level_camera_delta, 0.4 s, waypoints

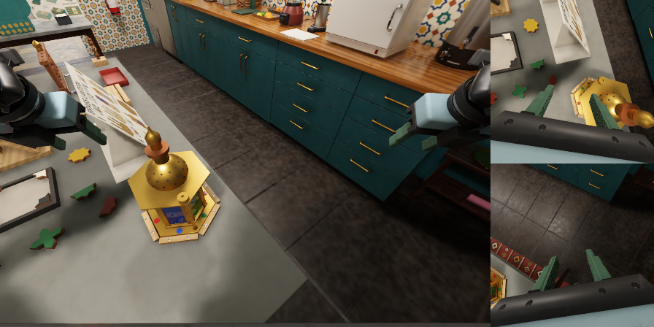R 334 271 310, 8 90 42, 98 0 -18, 52. L -333 271 313, -7 90 42, 98 -1 18, 68. Base. Head 0 47. Camera 555, 0 73 68, 100 0 0

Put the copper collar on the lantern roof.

done
